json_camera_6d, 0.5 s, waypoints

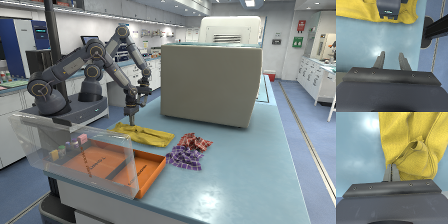R -233 77 1366, -1 94 35, -38 32 -87, 2. L -188 -56 1477, -16 99 -1, -92 -14 35, 39. Base. Camera 579, 2 -94 -34
{"right": {"position": [-0.233, 0.077, 1.366], "rotation": [0.925, 0.146, -0.352, -0.381, 0.321, -0.867], "gripper": 0.002}, "left": {"position": [-0.188, -0.056, 1.477], "rotation": [-0.347, -0.062, -0.936, -0.925, -0.145, 0.352], "gripper": 0.039}, "base": [0.000, 0.000, 0.000]}

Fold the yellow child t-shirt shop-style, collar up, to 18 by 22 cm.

{"right": {"position": [-0.241, 0.076, 1.376], "rotation": [0.925, 0.147, -0.351, -0.381, 0.325, -0.866], "gripper": 0.002}, "left": {"position": [-0.188, -0.056, 1.477], "rotation": [-0.347, -0.061, -0.936, -0.925, -0.145, 0.352], "gripper": 0.039}, "base": [0.000, 0.000, 0.000]}
